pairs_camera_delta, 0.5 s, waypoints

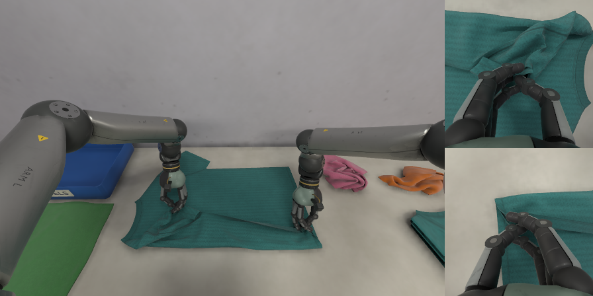R 289 269 639, 0 98 21, -100 0 -1, 0, tips 0 6 141, 23 -11 141, 0 20 153, -23 -11 140. L -180 219 684, 1 97 24, -100 1 -1, 0, tips 0 2 142, 23 0 144, 0 -15 148, -23 -3 144. Base. Head 0 42. Camera 672, 0 -74 -67

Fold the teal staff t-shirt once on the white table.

R: position x=+0 y=+1 z=+5 rotation rx=-2.0 ry=+0.3 rz=-0.2 thumb thumb_x=+0 thumb_y=+14 thumb_z=-10 index index_x=+0 index_y=+1 index_z=+0 middle middle_x=+0 middle_y=-33 middle_z=-14 ring ring_x=+0 ring_y=+0 ring_z=+0 | L: position x=+0 y=+2 z=+12 rotation rx=-1.6 ry=+0.0 rz=+0.0 thumb thumb_x=+0 thumb_y=-16 thumb_z=-10 index index_x=+0 index_y=+5 index_z=-2 middle middle_x=+0 middle_y=+18 middle_z=-8 ring ring_x=+0 ring_y=+6 ring_z=-3 | base forward=+0 left=+0 turn_left=+0.0
